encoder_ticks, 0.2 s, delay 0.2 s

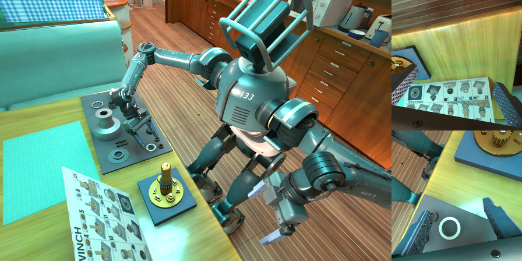R joints 89 56 -99 105 -59 70 -79, 394 -158 105, -26 51 -82, 88 48 2, 74. L joints 90 100 -64 131 107 -90 4, 317 358 253, 29 -18 -94, 50 86 -1, 110. Torso joints 279. Base. Camera 630 449 772, -45 -57 -68, -83 55 9
3060,2684,918,3239,1382,2840,1150,74,3077,3183,1320,3540,3265,1026,2096,110,279,0,0,2048

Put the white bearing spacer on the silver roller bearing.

3003,2680,907,3169,1366,2903,967,74,3077,3183,1320,3540,3265,1025,2096,110,279,0,0,2048
